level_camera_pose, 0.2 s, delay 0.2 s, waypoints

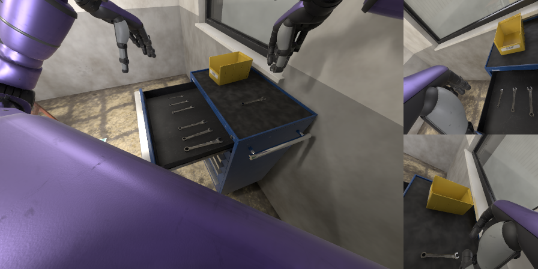R 313 274 621, 0 100 0, 11 0 99, 19, tips 29 50 195, 29 114 198, 11 76 130, -17 70 116, -37 69 104. L -319 281 730, -1 100 0, -41 -1 -91, 168, tips 26 19 216, 37 -183 218, 7 -183 219, -22 -184 213, -49 -181 180. Camera 576, 0 77 64, 100 1 0
R578568405500600500511500599019t500500500i500500500m500500500r500500500l500500500 L420570432499600500459499409168t500500500i500500500m500500500r500500500l500500500

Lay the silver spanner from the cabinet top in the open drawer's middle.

R574582406502600498491503600018t500501500r499500500 L420570433499600500459500409168
